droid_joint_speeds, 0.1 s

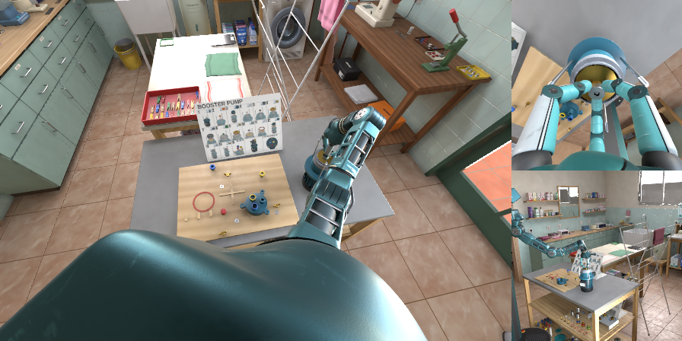R joints -1 48 64 32 -86 130, 651 69 246, 0 0 -100, -56 -83 0, 20, tips 0 -18 152, 15 9 152, -17 10 152. Torso joints 764. Base. Head 34 57. Camera 88 39 866, 45 31 -84, 56 -83 0

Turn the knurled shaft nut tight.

[-0.22, -0.21, 0.42, -1.21, 0.46, 1.90, 0.97, 0.000, 0.008, -0.010, -0.009, -0.009, -0.010, 0.010, -0.010, -0.010, 0.000, 0.000, 0.000, 0.00, 0.00, 0.00]
